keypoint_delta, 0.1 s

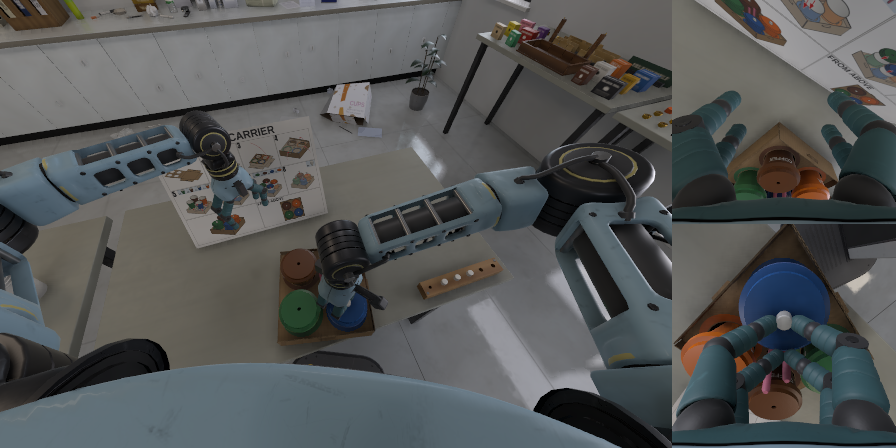R 9 513 149, 0 100 0, -54 0 -84, 10, tips 19 -13 131, 19 13 131, -19 7 128, -19 -7 128. L -236 479 365, 0 100 0, 63 0 77, 79, tips 19 48 131, 19 -47 131, -19 -48 131, -19 48 131. Base. Head 6 56. Camera 631, 0 83 55, 100 0 0

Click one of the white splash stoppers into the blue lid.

R500501500498500496503500503i500500500 L500500500498500497503500504t500500500i500499500m500499500r500500500 B500500500
